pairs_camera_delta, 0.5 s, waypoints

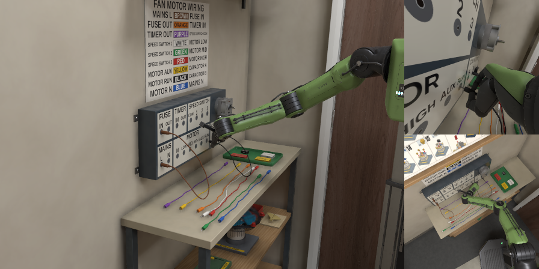R 49 42 1805, -30 69 66, 36 -57 74, 0, tips 18 38 105, 18 60 107, 6 45 62, -10 43 56. Base. Camera 647, 2 -97 -25

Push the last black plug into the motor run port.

position x=-5 y=-1 z=+2 rotation rx=-0.2 ry=-0.1 rz=+0.2 thumb thumb_x=+0 thumb_y=+6 thumb_z=-3 index index_x=+1 index_y=-6 index_z=-3 middle middle_x=+0 middle_y=-1 middle_z=+1 ring ring_x=+0 ring_y=-1 ring_z=+0
